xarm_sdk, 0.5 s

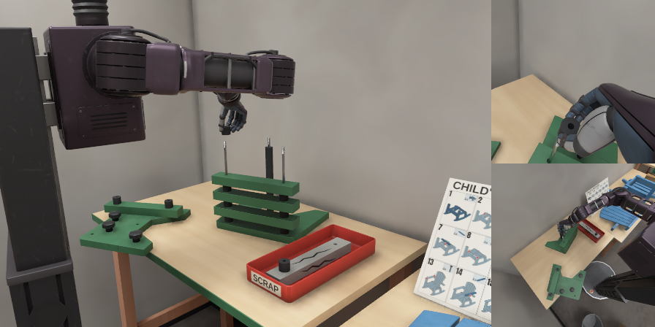R 441 245 1070, -17 36 -92, 88 48 2, 20, tips 14 22 104, 17 55 105, 3 56 105, -10 50 102, -23 52 92. Base. Camera -93 -900 1290, 45 86 -26, 88 -47 -4
arm.set_servo_cartesian([440.5, 245.2, 1070.0, 178.7, -23.3, 119.3])
arm.set_gripper_position(212)
arm.move_thumb(13.9, 22.5, 104.2)
arm.move_index(17.5, 54.7, 105.4)
arm.move_middle(3.4, 55.7, 105.0)
arm.move_ring(-10.4, 49.7, 101.9)
arm.move_little(-23.2, 51.8, 91.7)
base.move(0.0, 0.0, 0.0)

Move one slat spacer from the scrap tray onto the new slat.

arm.set_servo_cartesian([437.5, 251.4, 1053.4, 178.6, -23.3, 120.7])
arm.set_gripper_position(55)
arm.move_thumb(12.9, 32.5, 102.2)
arm.move_index(17.0, 48.7, 103.5)
arm.move_middle(3.9, 51.8, 104.1)
arm.move_ring(-10.4, 49.8, 102.0)
arm.move_little(-23.3, 51.8, 91.7)
base.move(0.0, 0.2, 0.0)
